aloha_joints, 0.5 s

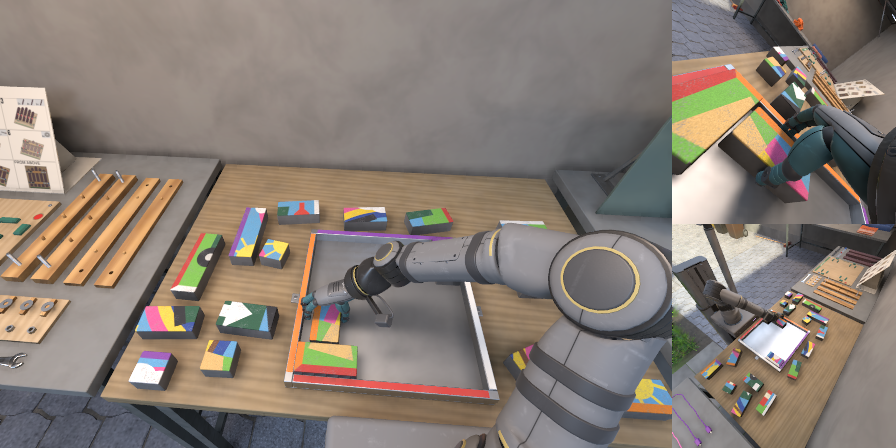R joints 39 34 59 126 29 27 -102, 362 208 43, 0 10 -99, 2 99 10, 63, tips 13 0 105, 18 76 106, 4 76 106. Torso joints 496. Base. Camera 20 165 670, 70 5 -71, 7 -100 0
[0.689, 0.593, 1.034, 2.194, 0.508, 0.479, -1.778, 0.79, 0.013, 0.000, 0.105, 0.018, 0.076, 0.106, 0.004, 0.076, 0.106, 0.496, 0.000, 0.000, 0.000]

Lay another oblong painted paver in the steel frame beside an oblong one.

[0.738, 0.703, 1.112, 2.191, 0.562, 0.438, -1.856, 0.68, 0.013, 0.000, 0.105, 0.018, 0.078, 0.106, 0.004, 0.079, 0.105, 0.496, 0.000, 0.000, 0.000]
